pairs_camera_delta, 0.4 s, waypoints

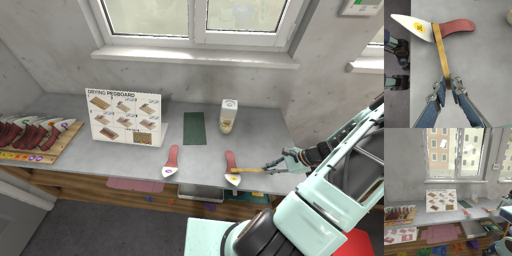R 370 207 778, -46 45 76, 1 -86 51, 13. Base. Head 6 49. Camera 761, 0 -66 -75

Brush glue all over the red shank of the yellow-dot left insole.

position x=-36 y=-1 z=+1 rotation rx=+0.0 ry=+0.2 rz=-0.2 grip=-4 | base forward=+0 left=+0 turn_left=+0.0 | head pan=-0.2 tilt=-0.1
